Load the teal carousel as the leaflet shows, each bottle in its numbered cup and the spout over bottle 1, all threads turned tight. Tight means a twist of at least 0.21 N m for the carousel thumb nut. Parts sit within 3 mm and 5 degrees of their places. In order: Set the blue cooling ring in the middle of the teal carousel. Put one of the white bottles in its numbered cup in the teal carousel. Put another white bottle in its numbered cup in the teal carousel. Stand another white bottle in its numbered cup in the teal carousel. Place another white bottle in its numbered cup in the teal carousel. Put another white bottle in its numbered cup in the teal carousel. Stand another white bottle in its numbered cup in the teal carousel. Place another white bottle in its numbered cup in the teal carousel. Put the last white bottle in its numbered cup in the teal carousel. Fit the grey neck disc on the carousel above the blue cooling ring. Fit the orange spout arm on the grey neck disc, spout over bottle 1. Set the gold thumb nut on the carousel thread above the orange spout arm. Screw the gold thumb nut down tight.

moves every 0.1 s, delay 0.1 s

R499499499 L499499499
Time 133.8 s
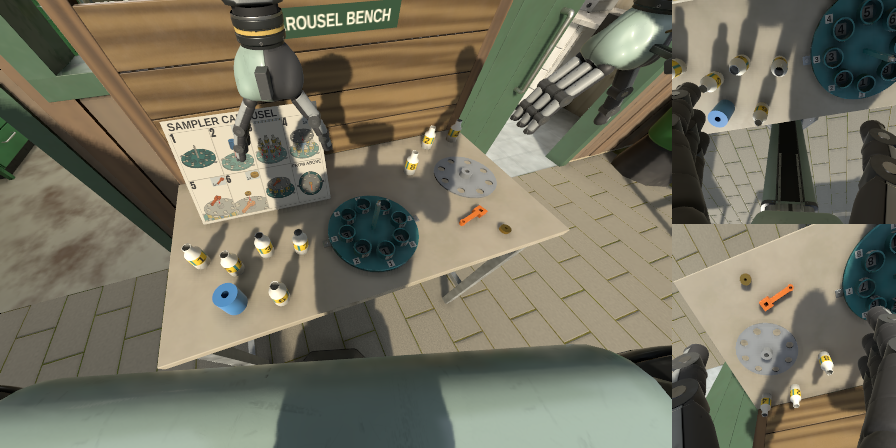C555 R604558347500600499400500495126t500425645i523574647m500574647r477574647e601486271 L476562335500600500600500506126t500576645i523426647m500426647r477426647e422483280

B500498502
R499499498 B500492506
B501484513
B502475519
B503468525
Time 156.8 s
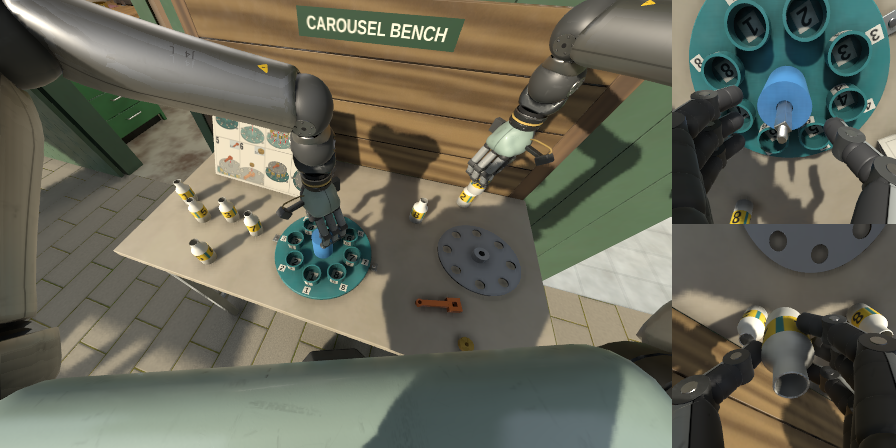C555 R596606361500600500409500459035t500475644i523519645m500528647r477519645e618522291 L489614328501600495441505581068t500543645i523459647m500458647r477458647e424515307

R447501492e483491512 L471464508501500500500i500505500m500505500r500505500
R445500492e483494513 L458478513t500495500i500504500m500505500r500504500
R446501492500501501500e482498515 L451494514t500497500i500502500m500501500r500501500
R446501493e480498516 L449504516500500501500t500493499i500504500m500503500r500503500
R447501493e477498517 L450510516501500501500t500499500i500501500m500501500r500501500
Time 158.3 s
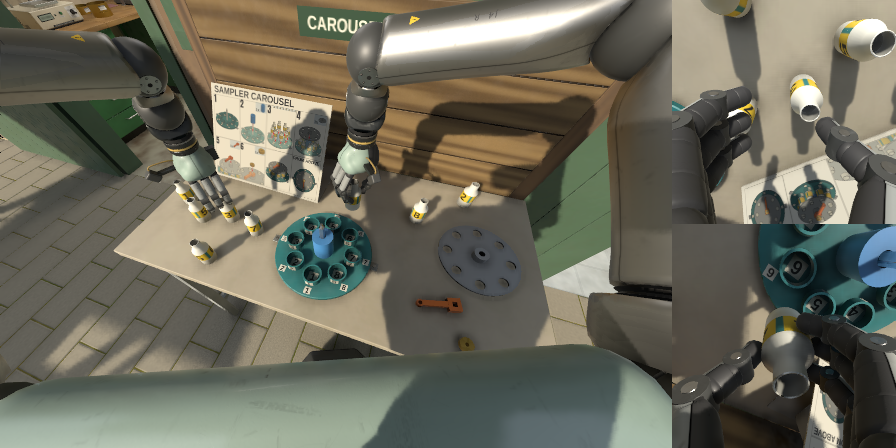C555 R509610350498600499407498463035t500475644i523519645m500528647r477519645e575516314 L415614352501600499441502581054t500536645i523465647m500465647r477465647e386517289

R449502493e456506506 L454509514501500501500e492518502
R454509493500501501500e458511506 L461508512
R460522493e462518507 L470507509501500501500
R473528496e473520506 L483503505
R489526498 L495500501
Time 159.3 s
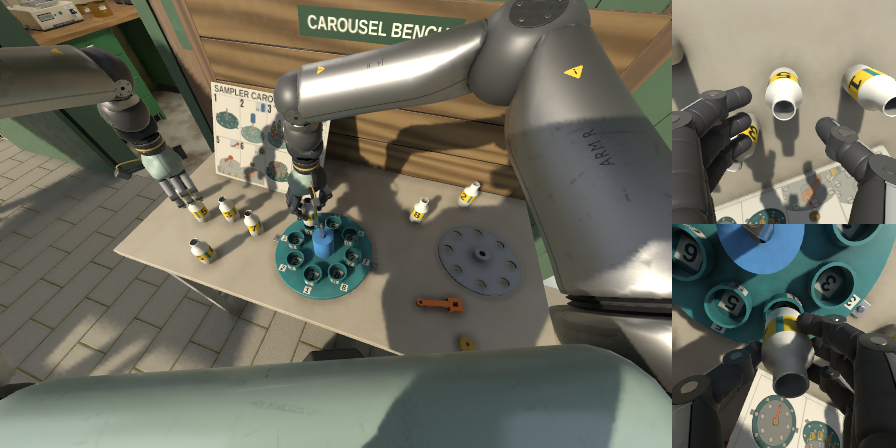C555 R481623347497600499406497465035t500475644i523519645m500528647r477519645e549524319 L392619360500600500441500581054t500536645i523465647m500465647r477465647e383524289

hold
hold
R503499499t500507499m500486496 L504498498
R504499499
L503499499
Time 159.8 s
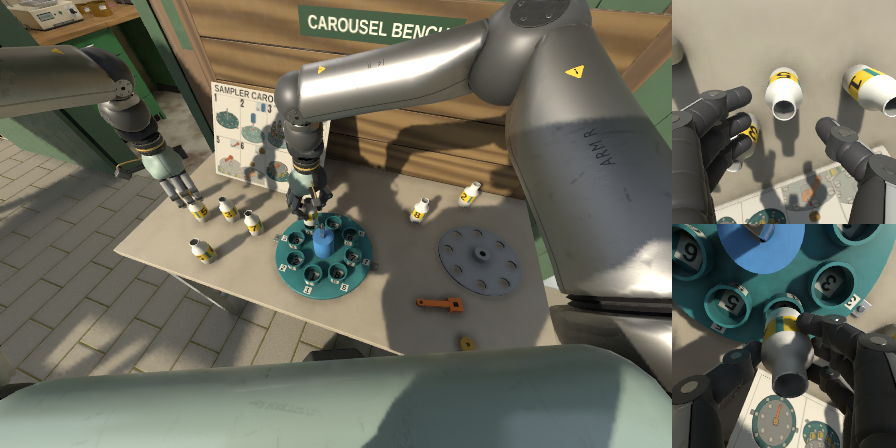C555 R482623347497600499406497465035t500475645i523519645m500528647r477519645e549524319 L393619360500600500441500581054t500536645i523465647m500465647r477465647e383524289

Rt500509498r500499500
L501499499
hold
R500501498500500499500 L500505499
R499503497501500498500 L500515499
R499504497501500497500 L500522498e497518505
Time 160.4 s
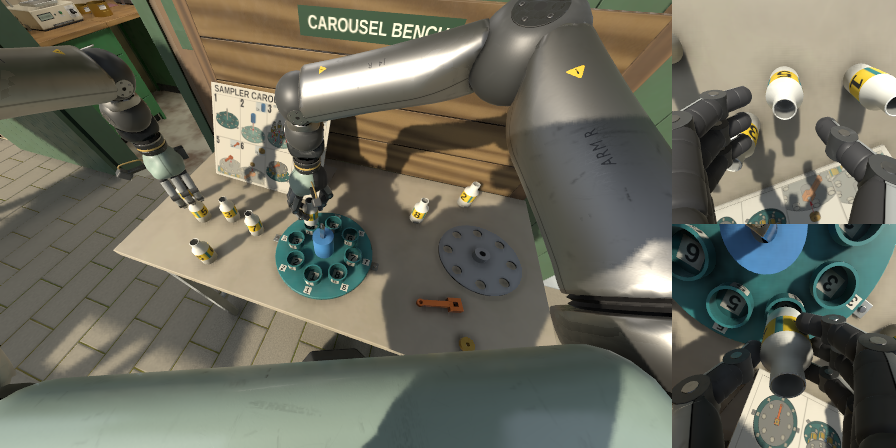C555 R482623347497600499406497465035t500475645i523519645m500528647r477518645e549524319 L393620360500600500441500581054t500536645i523465647m500465647r477465647e383525289

R500504499 L500524498e496521505
R500506499 L500522498
R501507499 L501518499
R502507499 L502511499
R502508499 Le500508502
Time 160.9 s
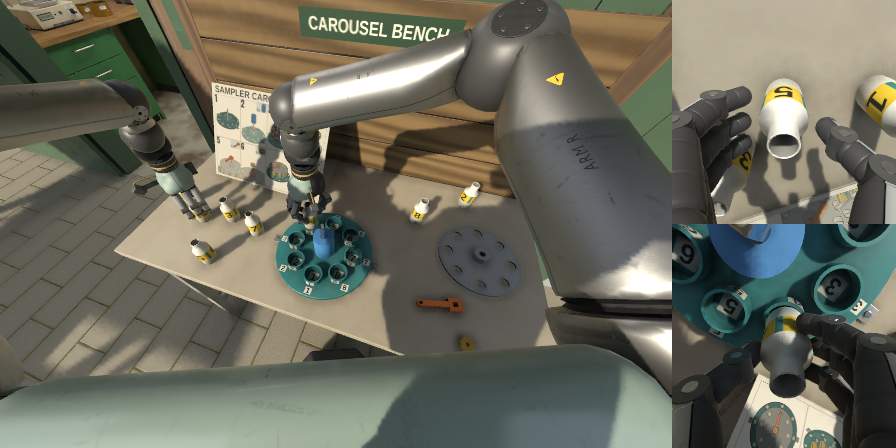C555 R482627347500600500406500465035t500475645i523519645m500528647r477518645e546526319 L393632360500600500441500581054t500536645i523465647m500465647r477465647e382533291

R501506498
hold
hold
hold
R502503499t500506499m500491498 L502499499t500498500i500502500m500502500r500502500
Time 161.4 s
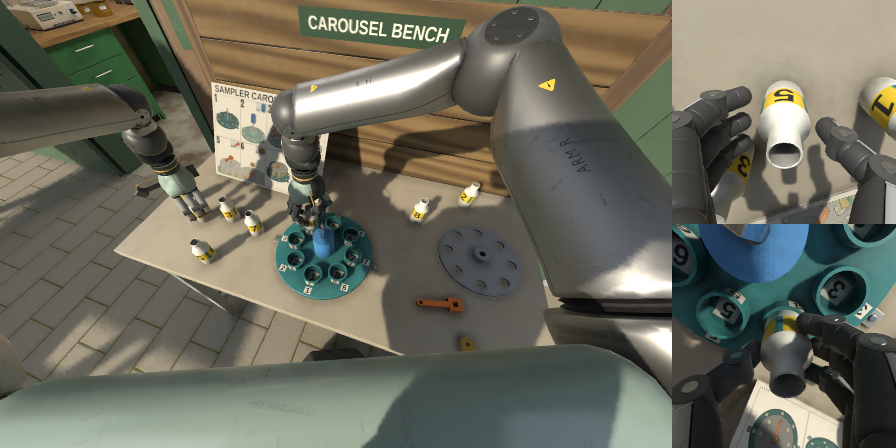C555 R482629346500600500406500465035t500475645i523519645m500528647r477518645e546528319 L393633360500600500441500581054t500536645i523465647m500465647r477465647e381535291

R502506499t500502500m500497500 L501500499t500494500i500506500m500506500r500506500
R501506499t500499500m500501500r500501500 L501500499t500491500i500509500m500509500r500509500
R500504499i500501500 Lt500489500i500511500m500511500r500511500
Rt500499500i500502500m500501500r500502500 Lt500492500i500503500m500507500r500507500
Rr500502500 Lt500496499i500501499m500502499r500502499
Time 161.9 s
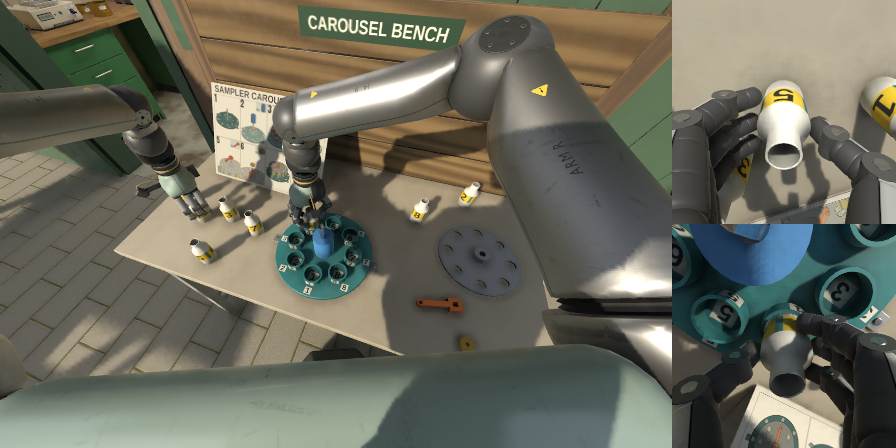C555 R482632346500600500406500465039t500473645i523519645m500529647r477519645e545529320 L393634360500600500441500581038t500528645i523475647m500473647r477474647e381535291

R500500498t500497500i500504500m500503500r500504500 Lt500494498i500502499m500504498r500501499
R500498498t500498499i500502500m500501499r500502500 L501497499t500490497i500504499m500507498r500503499
R500488499t500496499i500506500m500504499r500505500 L501488499t500491497
R502476499t500494500i500510501m500506500r500510501 L502476499t500491497i500504499m500510498r500504499
R507464499t500493500i500511501m500507500r500512501 L506462498t500491498i500505500m500511498
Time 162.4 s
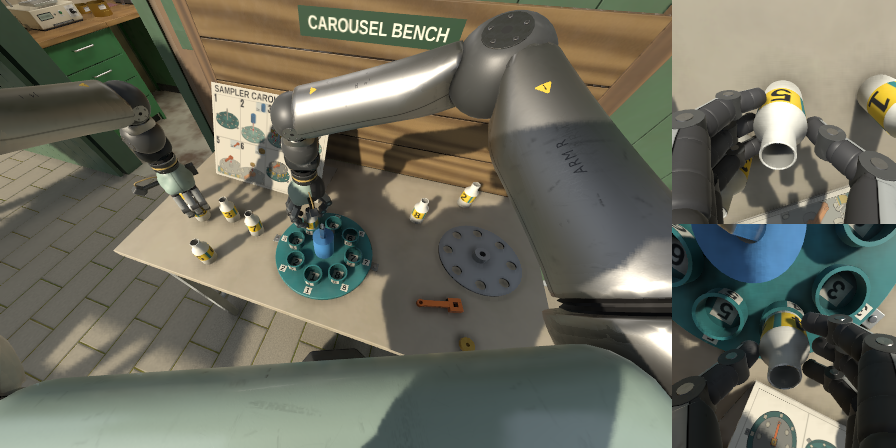C556 R481629346500600500406500465045t500470645i523524645m500532646r477524645e546528319 L393631359500600500441500581036t500525644i523477646m500471647r477478646e381534290

R513455500i500508501m500504500e512473492 L512453497500500500500i500504499
R526457502i500505500m500501500e522472491 L523452497
R537465503m500499500 L533457496t500493498i500503499e516474503
R546479506m500498500 L541467495499500500500t500494499i500502500m500510498r500499501e520475506
R551491507i500501500 L548475495t500495499i500501500e520481508
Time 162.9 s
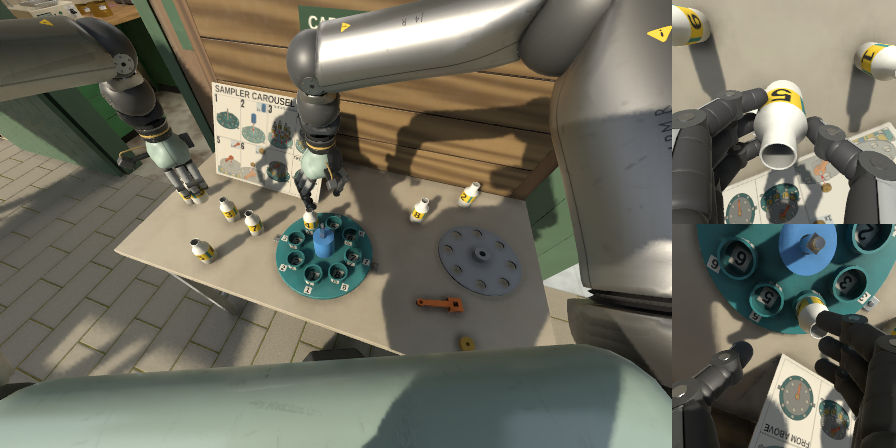C555 R494608348500600501406500465055t500464645i523534646m500537646r477534646e557515316 L404608359500600500441500581036t500525644i523478646m500472647r477480645e384522289

R553502506 L552485495m500509498e522482509
R552507506 L553491494499500499500t500494498e524486511
R552510506 L554494493e524492513
R552510506 L553496493
R551510506 L553496493
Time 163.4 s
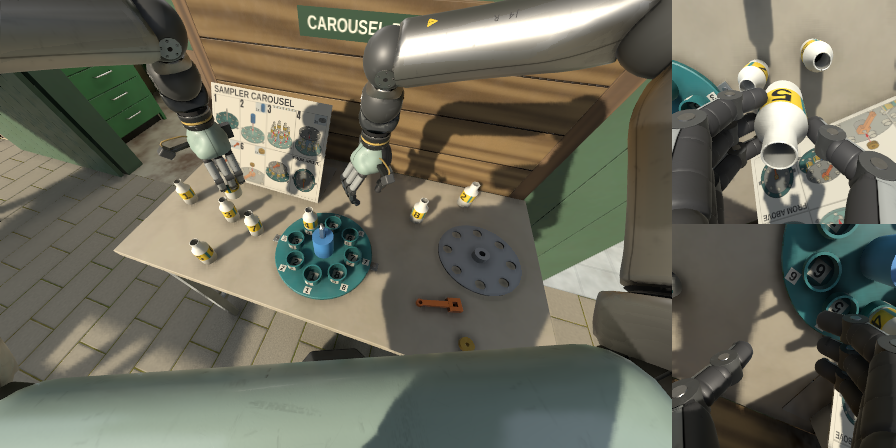C555 R522611352500600500406500465054t500464645i523535646m500536646r477534646e579514312 L432601356500600499441501581036t500526645i523478646m500472647r477479646e394513293

R551510506 L554496493e531491513
R552511506500501500500 L555496494e535489512
R553511506 L554496494500500499500e535494513
R551510506 L554497493499500499500
R546509506 L553496493
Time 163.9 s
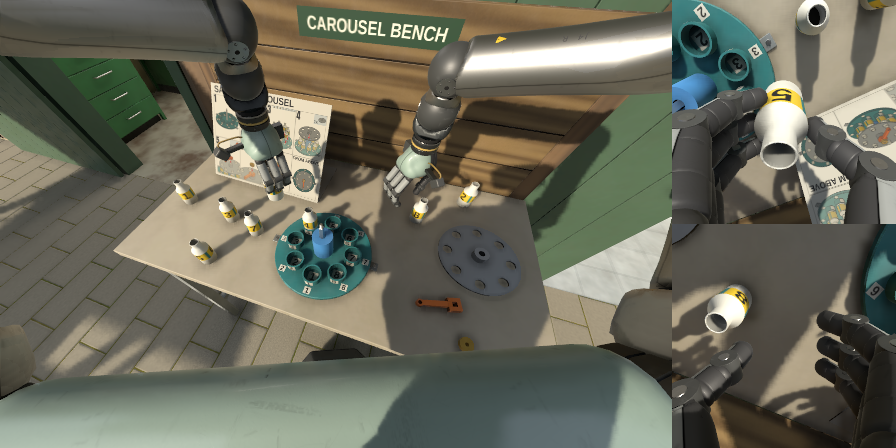C555 R550617356499600500406499465054t500464645i523535646m500536646r477534646e598519306 L461600353501600498441502581036t500526645i523478646m500472647r477479646e410509300

R536507505e513504493 L552497493
R525505503 L551501493500500499500
R512501501 L548512494
R503500499 L541524495
L529536495499500499500
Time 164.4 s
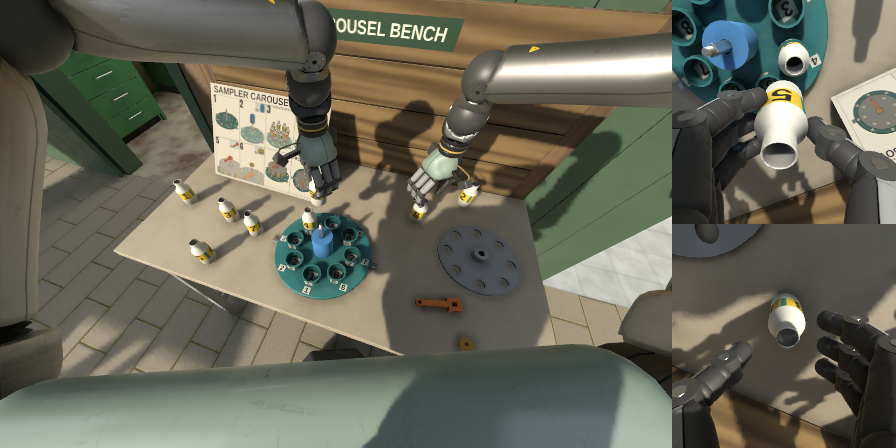C555 R565620358499600500406499465054t500464645i523535646m500535646r477534646e606521302 L490603350501600497441503581036t500526645i523478646m500472647r477479646e430511306

L516542497e515525512
L506537498t500493498i500502499m500510498e508521509
L501526498t500492498i500503499r500501499e503515506
L499513498t500491498
Lm500511498r500502500
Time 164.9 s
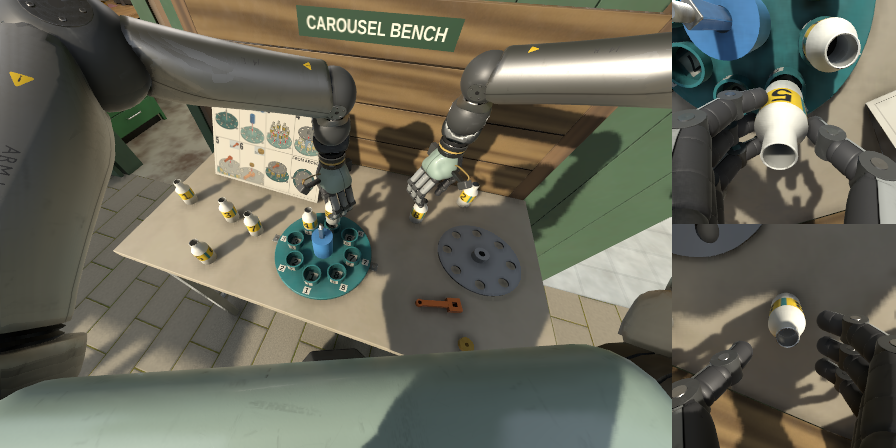C555 R565621358500600500406499465054t500464645i523535646m500535646r477534646e606521301 L497621349501600496441504581036t500526645i523478646m500472647r477480646e438522312

Li500503499r500501500
Lt500494499i500502500m500510498r500499501
Lr500499500
hold
R498498499 L497499499
R497498499 L496499499
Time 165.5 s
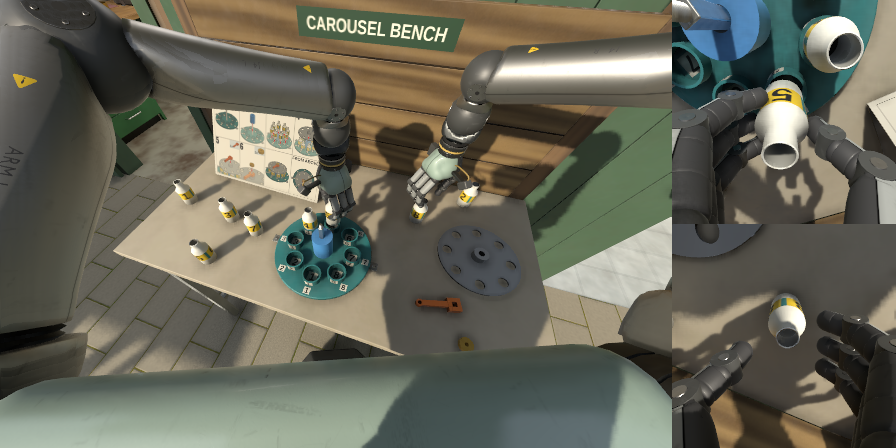C555 R565621358499600500406499465054t500464645i523535646m500535646r477534646e606521301 L497621349501600496441504581036t500526645i523478646m500472647r477480646e438523312

R497499499
L498499499
hold
hold
L500501498501500500500
L500503498502500500500
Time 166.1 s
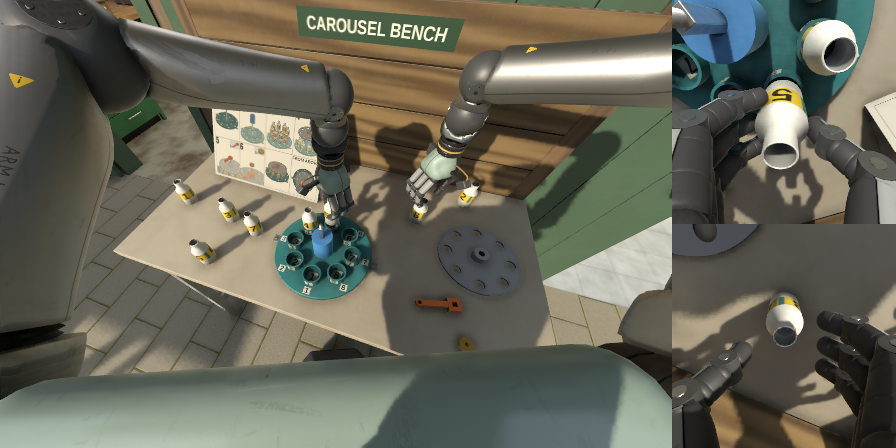C555 R564621358499600500406499465054t500464645i523535646m500535646r477534646e606521302 L496621349501600496441504581036t500526645i523478646m500472647r477480646e437523312

L500504498502500500500
L499505498
L499506498
L499507499
L499508499
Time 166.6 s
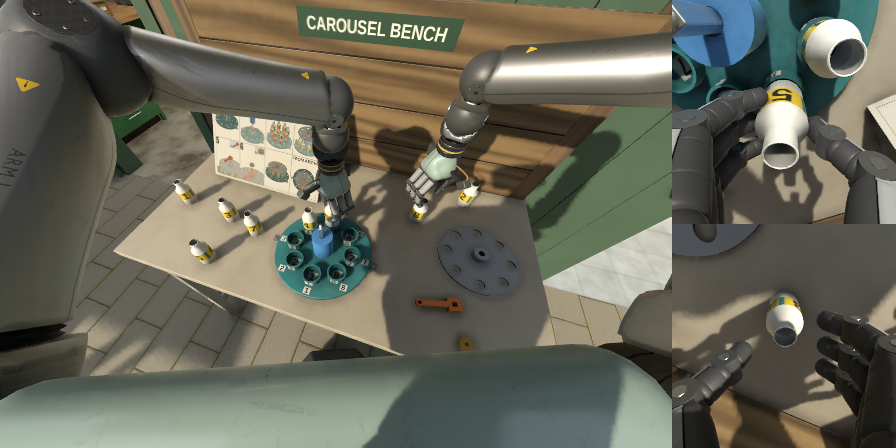C555 R564621358499600500406499465054t500464645i523535646m500535646r477534646e606521302 L496624349501600499441502581036t500526645i523478646m500472647r477480646e437524312

L499507499
L499504499
hold
hold
hold
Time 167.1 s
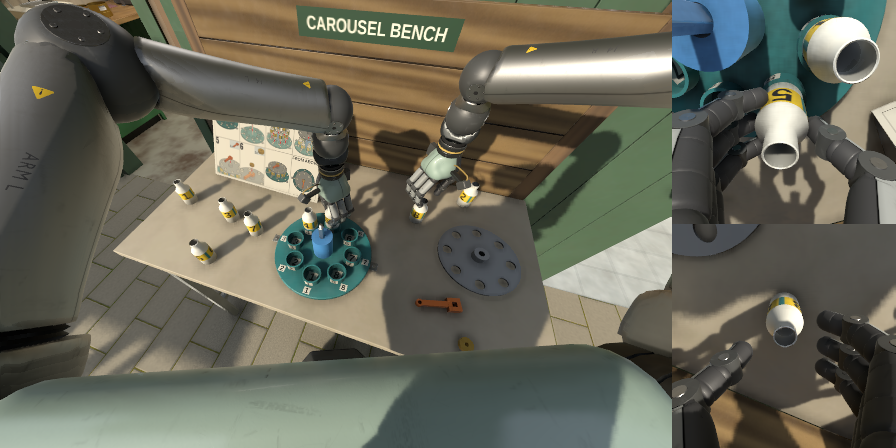C555 R564621358499600500406499465054t500464645i523535646m500535646r477534646e606521302 L496627349501600499441502581036t500526645i523478646m500472647r477480646e437526313

L499503498t500497499i500501500m500505499
L499506499t500501500i500501500m500501500
L499506499i500499500m500499500r500499500
L499504499
Lt500501500i500498500m500499500r500498500
L500500498i500498500m500499500r500498500
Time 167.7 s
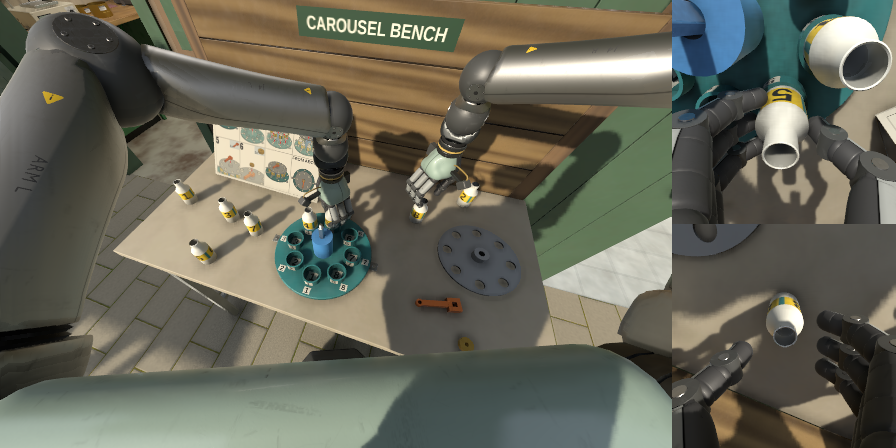C555 R564621358499600500406499465054t500464645i523535646m500535646r477534646e606521302 L496630349501600499441502581039t500528645i523478646m500471647r477479646e437528314

Lt500505500i500494500m500495500r500494500
L500498497t500501500i500497500m500499500r500497501
L500489498t500504500i500495500m500497500r500494501
L498478499t500506499i500493500m500495499r500492500
L494465498t500506500i500493500r500492500
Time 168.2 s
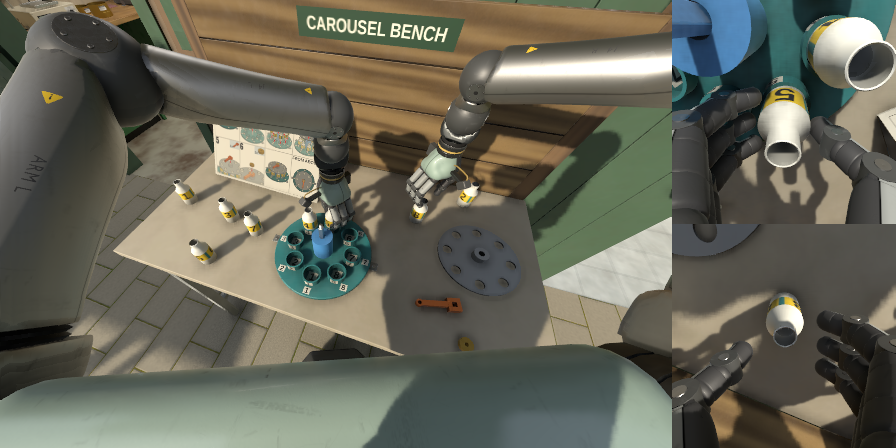C555 R564621358499600500406499465054t500464645i523535646m500535646r477534646e606521302 L497629349501600499441502581045t500530645i523473646m500468647r477474646e437527313

L489457495i500495500m500498499r500494500
L478456493i500497500
L467463490e472475485
L458477488500500501500
L452488486
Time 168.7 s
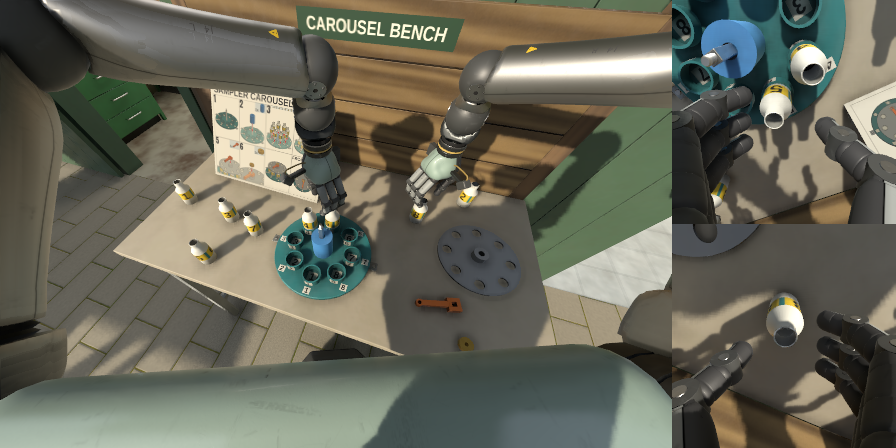C555 R564621358499600500406499465054t500464645i523535646m500535646r477534646e606521302 L488608346501600499441501581054t500536645i523466646m500465646r477466646e427514307

L450498485
L451505485500500500500
L450508485
L451509486e462504482
L452509486e465504480
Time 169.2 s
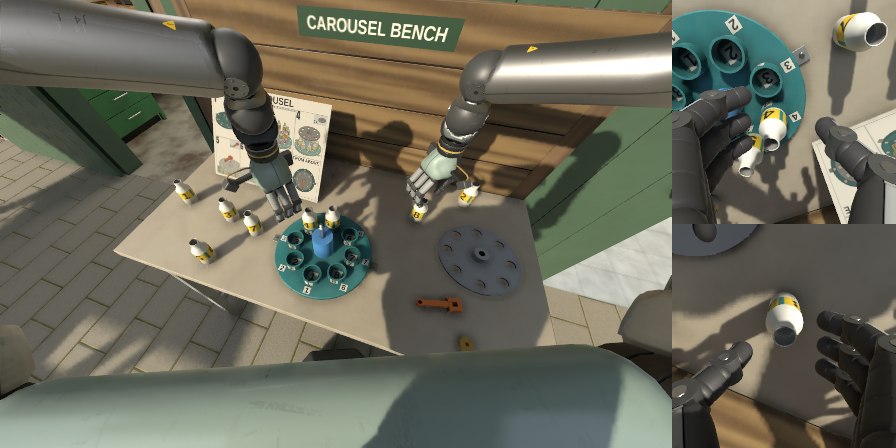C555 R564620358499600500406499465054t500464645i523535646m500535646r477534646e606521302 L461608339501600500441501581054t500536645i523465646m500465646r477466646e402513298

L451509485e464507478
L450510485500500501500e465509477
L451510485
L451510485
L451509485
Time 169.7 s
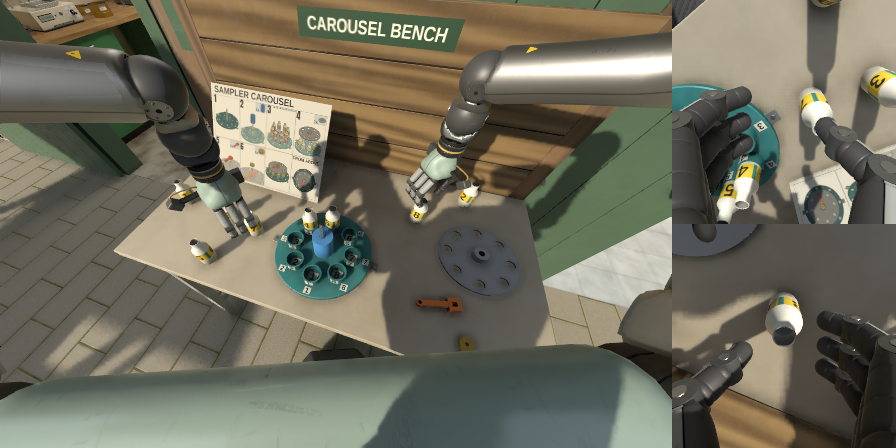C555 R564621358499600500406499465054t500464645i523535646m500535646r477534646e606521302 L435613331501600500441501581054t500536645i523465646m500465646r477466646e382517285

L452509486
L456508486500500501500e477511473
L466506489e485507480
L478504493
L488502496
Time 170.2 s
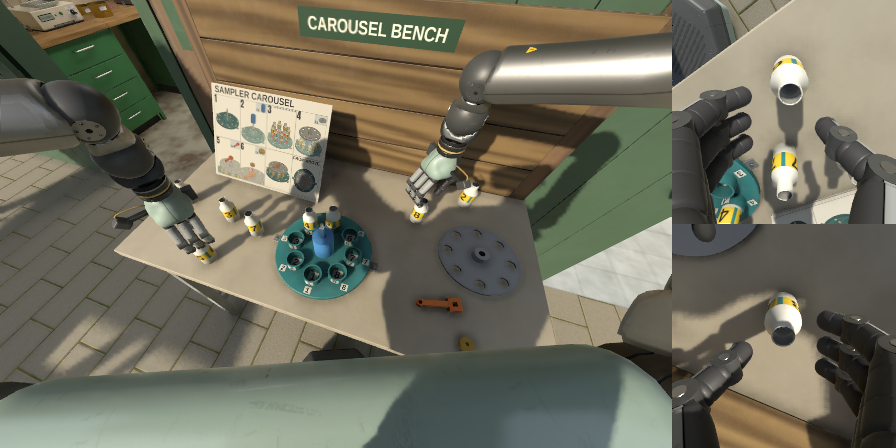C555 R565621358500600500406500465054t500464645i523535646m500535646r477534646e607521302 L411618324501600500441501581054t500536645i523465646m500465646r477466646e368524269

hold
hold
hold
R500499498
L501499499
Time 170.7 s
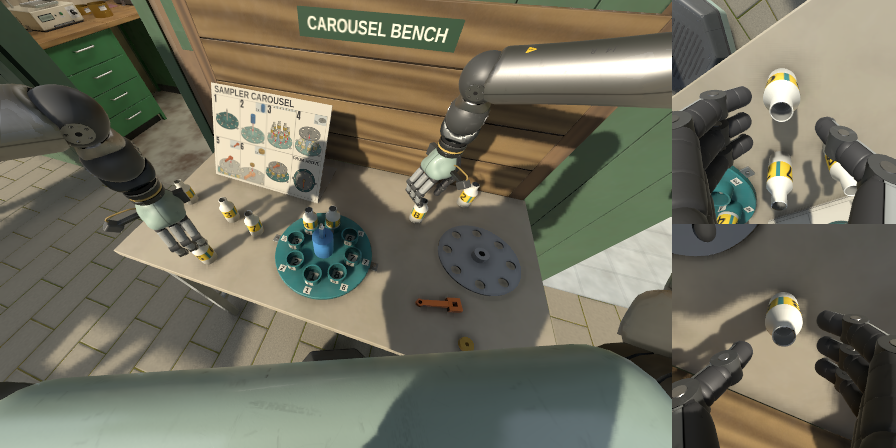C555 R564621358500600500406499465054t500464645i523535646m500535646r477534646e606521302 L408619323500600500441500581054t500536645i523465646m500465646r477466646e366525267

L502499499
hold
hold
hold
L501510498501500500500
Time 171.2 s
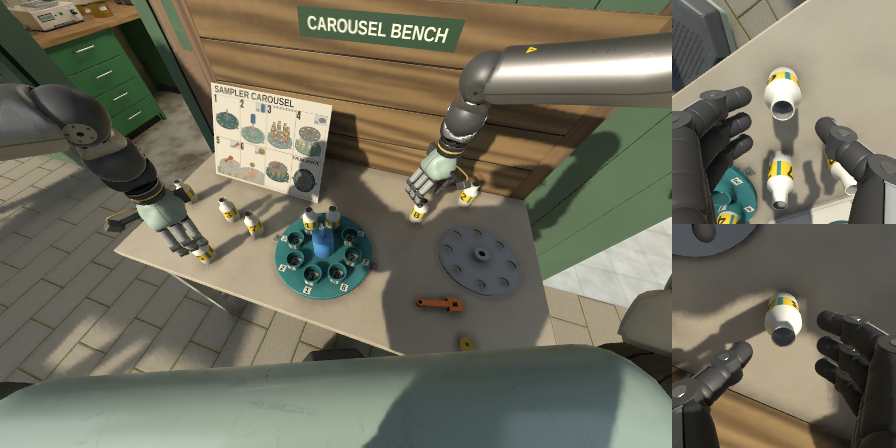C555 R564621358500600500406500465054t500464645i523535646m500535646r477534646e606521302 L408619323500600500441500581054t500536645i523465646m500465646r477466646e366525268

L501520498
L501524499
L501524499t500498500i500502500m500501500r500501500
L501522499t500494500i500505500m500505500r500505500
L500518499t500491500i500508500m500508500r500508500e499515506
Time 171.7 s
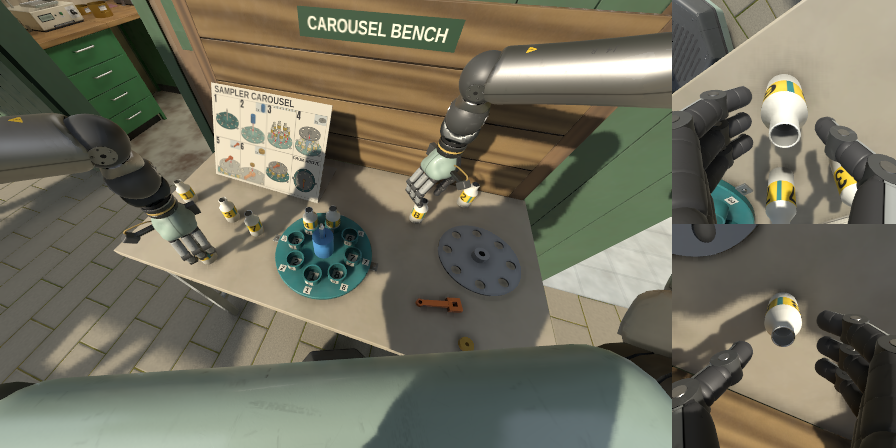C555 R564621358500600500406500465054t500464645i523535646m500535646r477534646e607521302 L409631323500600500441500581053t500535645i523466646m500465646r477466646e366529270

L500510498t500489500i500510500m500511500r500511500
Lt500494500i500511500m500511500r500510500
L501499499t500494499i500505500m500501500r500505500
Lt500498499i500501500m500501500r500501500
L501497499t500494498i500500499m500503499
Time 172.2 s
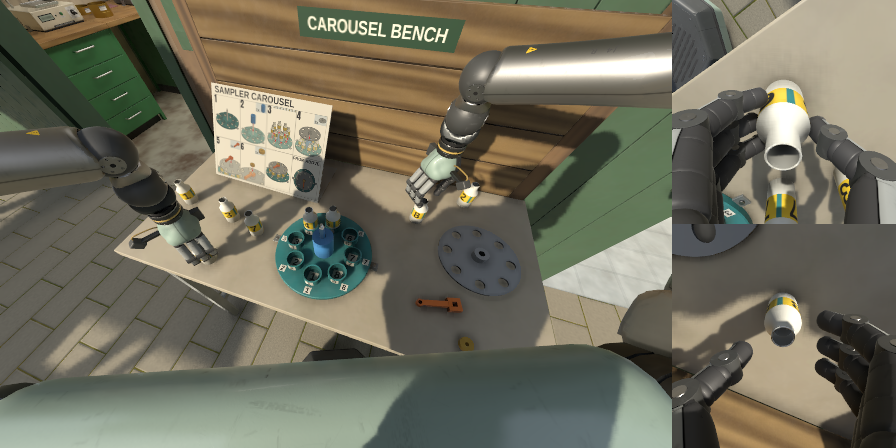C555 R564621358500600500406500465054t500464645i523535646m500535646r477534646e607521302 L409634323500600500441500581037t500527645i523478647m500472647r477478646e365533271

L501488500500501500500t500491497i500502499m500507498r500502499
L502477500500502500500t500488497i500504499m500509498r500504499
L508464502500503500500
L517457505499504500500i500504499m500510498
L529460510499505500500i500505499e520474518
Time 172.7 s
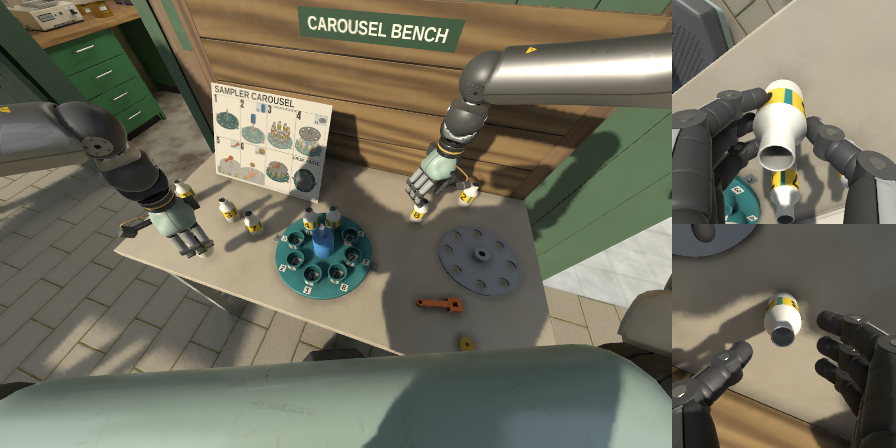C555 R564621358500600500406500465054t500464645i523535646m500535646r477534646e607521302 L411622324500600501444500583035t500524645i523478646m500471647r477481646e366530270

L539468514500505500500t500491498e527474525
L546476517500505500500e532478531
L549483518499505500500t500493498i500504499e536483534
L551487517499505499500t500494498i500503499m500509498r500499500e538486533
L551488515500504499500e541483528
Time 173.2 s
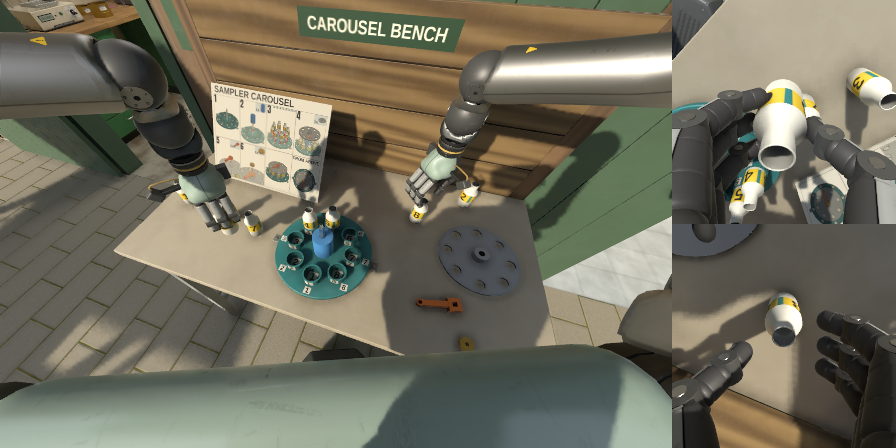C555 R564621358500600500406500465054t500464645i523535646m500535646r477534646e606521302 L434608333500600499453501588036t500525645i523478646m500471647r477481646e380517283

L550488513500504500500e543480524
L550487510500505500500e543485522
L552487508500505499500e542490520
L552488506500505499500e542493518
L552488503500505499500
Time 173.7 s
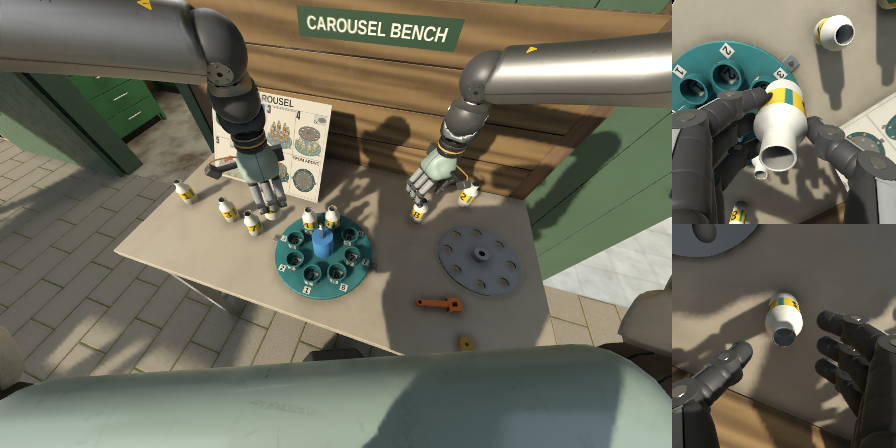C555 R564621358500600500406499465054t500464645i523535646m500535646r477534646e606521302 L462602340500600498460502592036t500525645i523478646m500472647r477480646e403509296

L552488501500504499500
L553488498500505500500
L551489496500505500500
L552493495500505499500
L550501495499504499500e545502506
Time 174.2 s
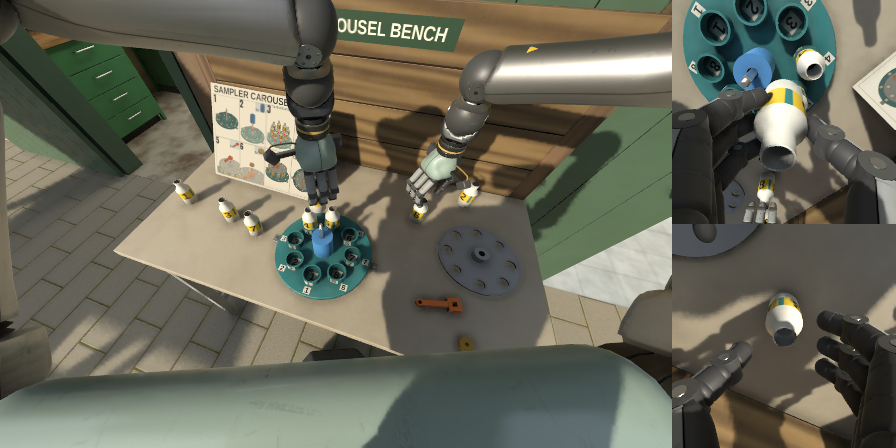C555 R564621358499600500406499465054t500464645i523535646m500535646r477534646e606521302 L491596340500600498469502595036t500525645i523478646m500472647r477480646e427506303

L544517496499505499500
L533533497500505500500
L518545498500504500500
L506547498t500492498m500510498r500501500
L500538498501501499500t500491497i500504499
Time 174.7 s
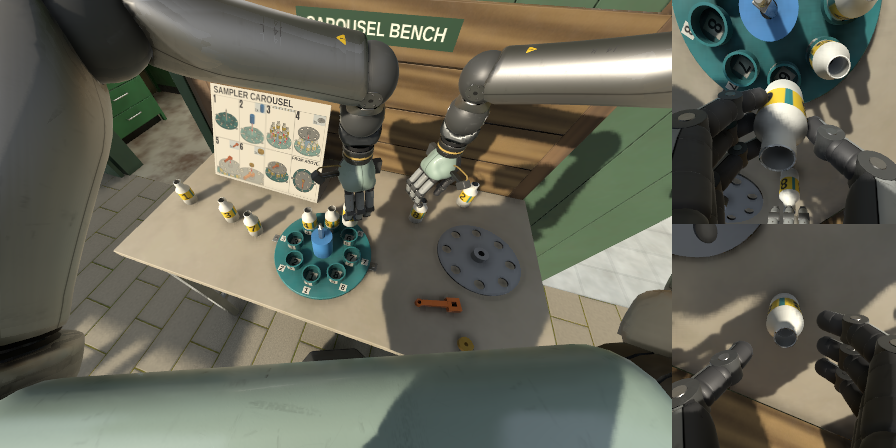C555 R564621358499600500406499465054t500464645i523535646m500535646r477534646e605521302 L509612339499600496477503597036t500525645i523478646m500472647r477480646e445513308

L499526498
L498512498t500490497m500511497r500502499
L499503499i500505499
Lr500501500
hold
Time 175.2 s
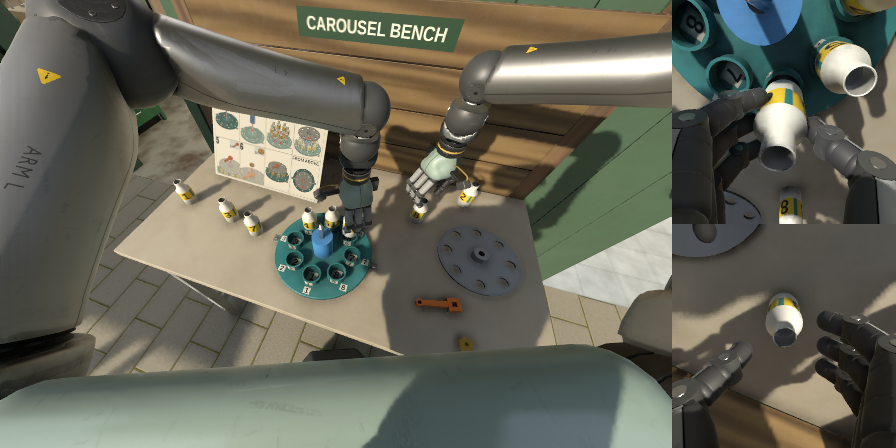C555 R564621358499600500406499465054t500464645i523535646m500535646r477534646e606521302 L509622339500600497477503597035t500525645i523478646m500472647r477482645e446521311

hold
Lt500492498i500503499r500499500
L498499498t500494499m500509498
hold
hold
hold
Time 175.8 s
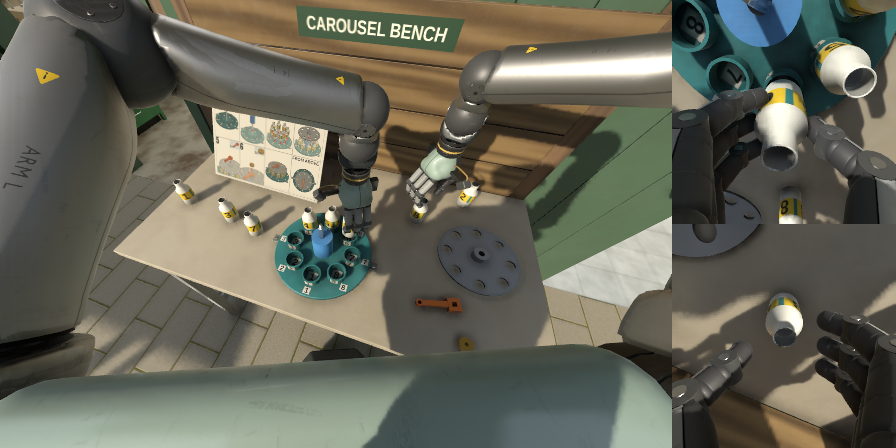C555 R564621358499600500406499465054t500464645i523535646m500535646r477534646e606521302 L509622339500600497477503597036t500526645i523479646m500472647r477481645e446521311

R499509499 L499501498500500498500
R499519499e499515507 L499503498501500497500
R499523499500500499500e501521508 L498505498
R499523500 L499505499
R500521499 L499506499
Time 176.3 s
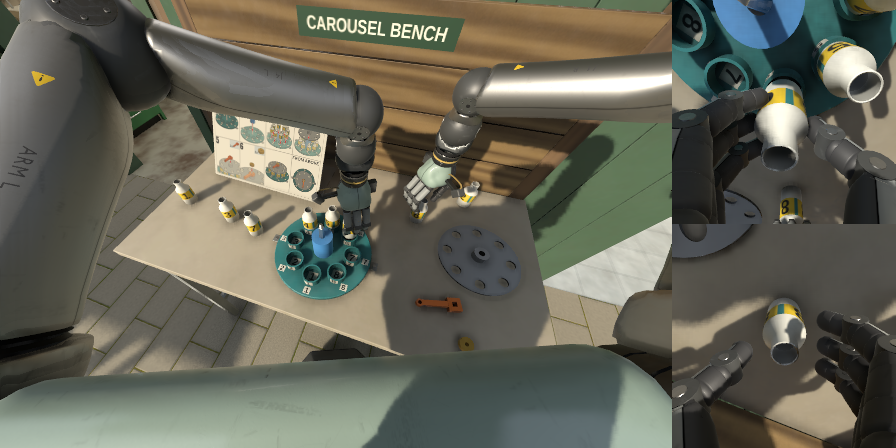C555 R564629358500600500406500465054t500464645i523535646m500535646r477534646e606526304 L509623338502600498477503597036t500526645i523479646m500472647r477481645e444522312

R499515499 L499507499
R499508499 L499508498
L499508498
hold
L499500499
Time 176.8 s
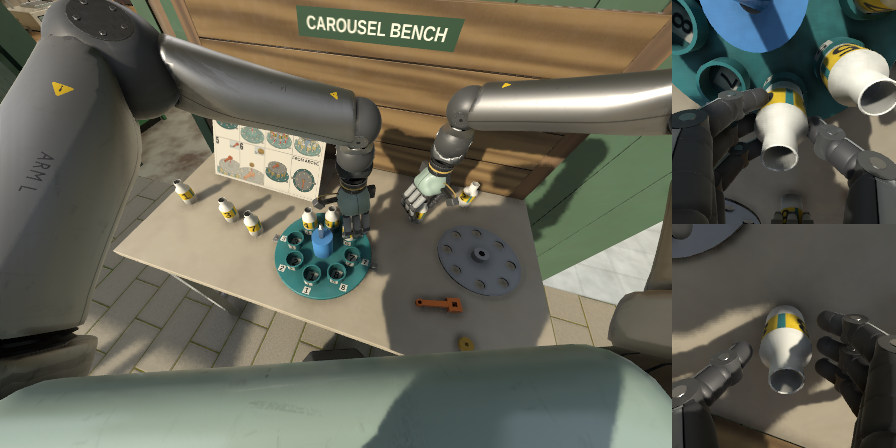C555 R564635358500600500406500465054t500464645i523535646m500535646r477534646e606531305 L509628338502600498477503597036t500526645i523479646m500472647r477481645e444525312

hold
hold
R499500498t500503500i500497500m500497500r500497500 L499503499t500496499i500501500m500505499
Rt500507500i500494500m500493500r500493500 L499506499t500499500i500501500m500501500
R499500499t500510500i500490500m500490500r500490500 L499506499t500501500i500499500m500499500r500499500
Rt500512500i500489500m500489500r500489500 L499504499t500501500
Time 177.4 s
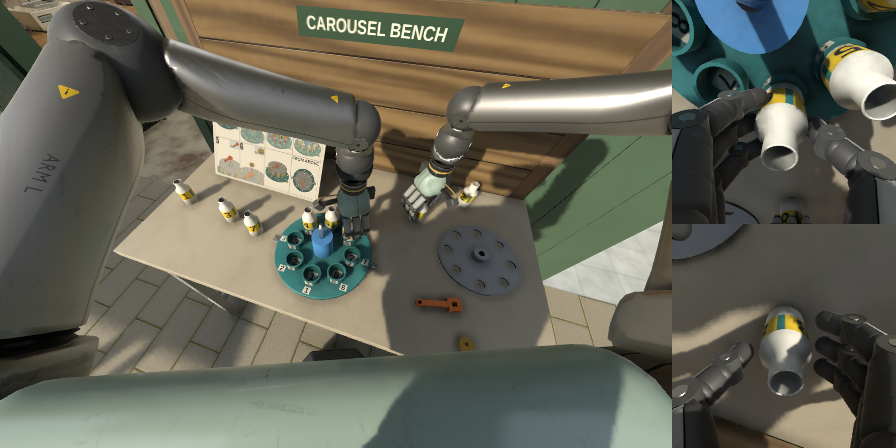C555 R564635358500600500406500465049t500466645i523533646m500533646r477532646e606531305 L509629338502600498477503597037t500526645i523478646m500472647r477481645e445526313

Rt500501500i500500501m500499500r500499500 L499502498t500501500i500499500m500499500r500498500
Rt500504499i500500499m500498500r500499500 Lt500501500i500498500m500499500r500498500
Rt500507497i500499499m500496498r500499499 L499499498t500505500i500495500m500495500r500494500
R499497499t500510497i500496499m500494498r500496499 L499497497t500502500i500497500m500499500r500496501
R497489497 L499488498t500504500i500495500m500497500r500494501
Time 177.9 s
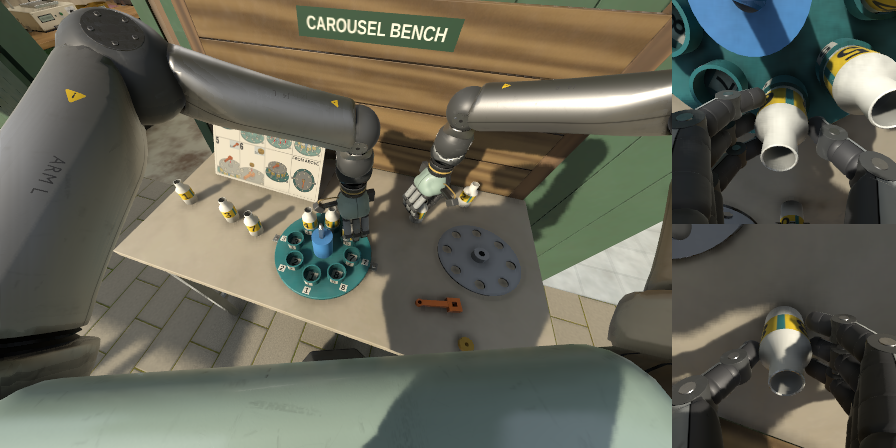C555 R564635358500600500406500465037t500473645i523526646m500528647r477525646e606531306 L509631338502600498477503597042t500528645i523476646m500469647r477478645e445527313

R492481493t500508498i500497499m500491498r500497499 L498476499t500506500i500493501m500495500r500491501
R480480484i500497499m500489498r500497499 L495463500t500507499i500492500m500494499r500490500
R468483474500500501500i500498500r500498500 L490453501m500496499r500493500
R460487469e492492503 L478453504501500501500m500499500r500496500
R458491467i500499500r500499500e487492506 L467460506t500501500m500502500
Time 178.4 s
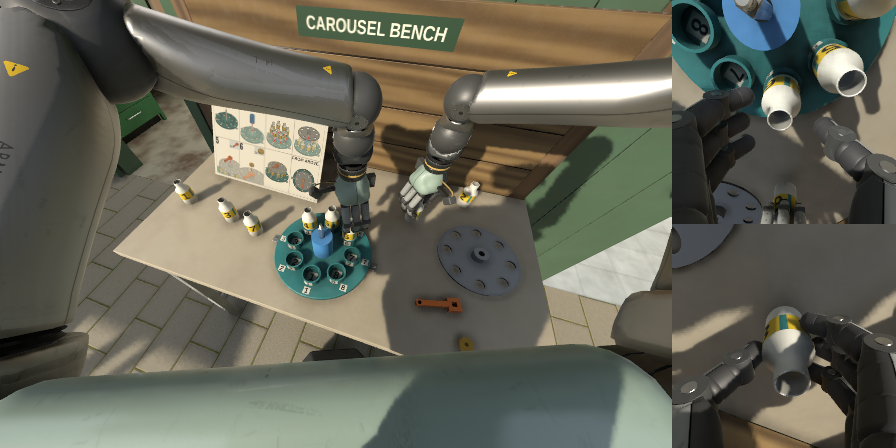C555 R556628352499600500406500465035t500476644i523522645m500529647r477520645e606527304 L507616338502600498477502597055t500536645i523467647m500463646r477467646e441518310

R458492468m500488498e485494508 L457473509
R459492468499500501500e484495508 L450487511
R459492468e481494509 L448498512
R459491467 L448506512500500501500
R458491467500500501500 L448510511
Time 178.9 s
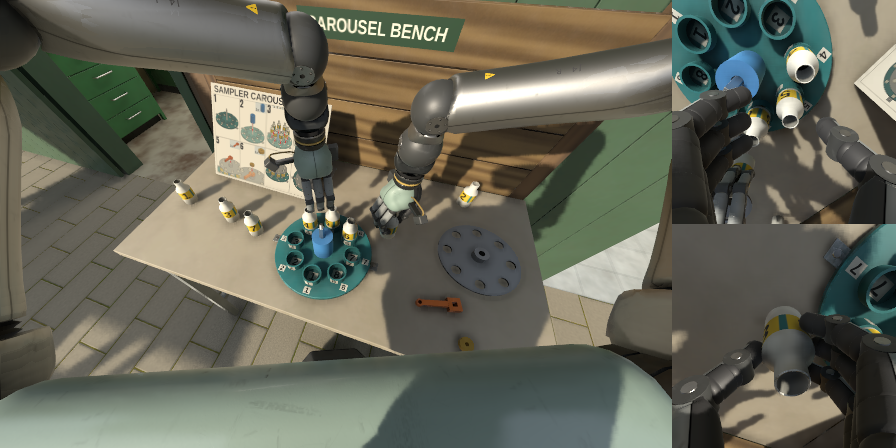C555 R534623335499600500406499465035t500476644i523521645m500529647r477519645e598523308 L484603344502600499477502597054t500537645i523465646m500465646r477466646e423510304

R458492467 L448511511
R459492467499500501500 L448511511
R460492467e468493509 L448511511e474506492
R461495469499500501500e466494508 L449511511501500501500e477505492
R464499471e467499508 L449510511e479506493
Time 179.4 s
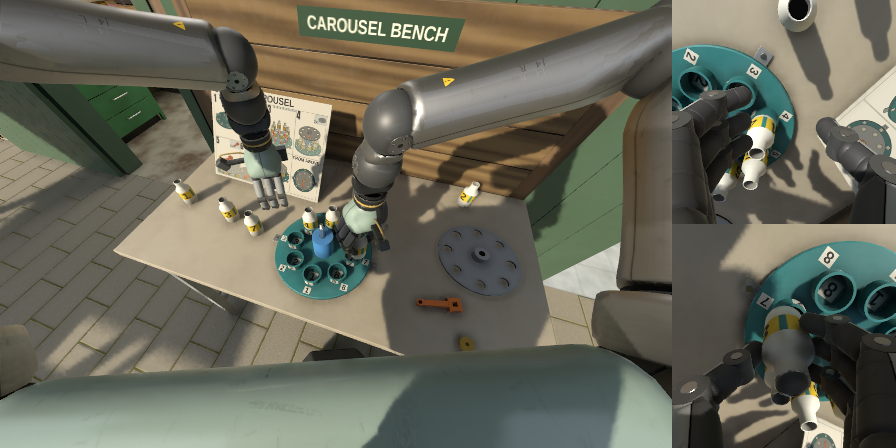C555 R512619317498600500406498466035t500476644i523521645m500529647r477519645e582519314 L456610351502600499478502597054t500537645i523465646m500465646r477466646e406513300

R477508480e476506509 L448511511
R490515491500500501500e488510507 L450511512e480514495
R498511497 L451511512e480518496
L454510510e485515497
R501499499 L464507507501500501500
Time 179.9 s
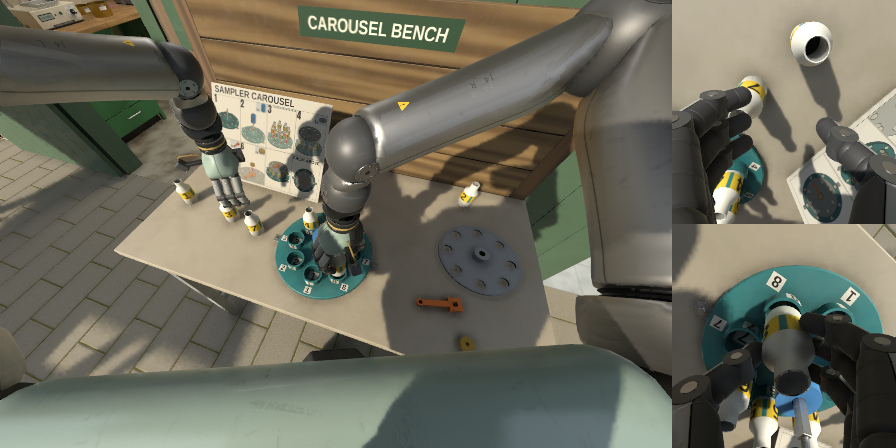C555 R501623309497600499406497466035t500476644i523521645m500529647r477519645e571521317 L428616358501600499478501597054t500537645i523465646m500465646r477466646e393519296

L476504504
L488501501
L498500500500500501500
hold
hold
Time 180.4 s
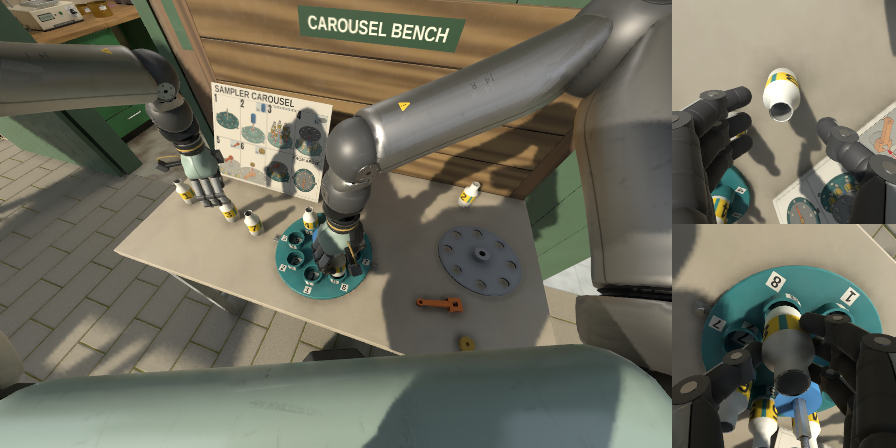C555 R501623309496600499406496466035t500476644i523521645m500529647r477519645e571521317 L415619360501600500478500597054t500537645i523465646m500465646r477466646e390522294

hold
hold
R502499499 L502498499
R503500499 L503498499
R502500499
hold
